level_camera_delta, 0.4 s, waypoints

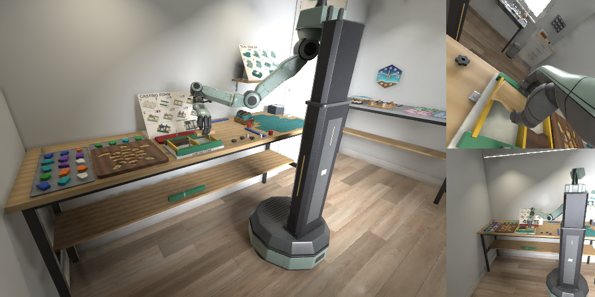R -112 399 1190, -10 99 -11, 45 -5 -89, 44, tips 20 24 149, 30 87 150, 7 87 150, -14 51 68. Base. Camera 488, 1 39 92, 100 -1 0

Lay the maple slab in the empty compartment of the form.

R490513490500486501485t502531492i499484496m500485495r500500500 B500500500
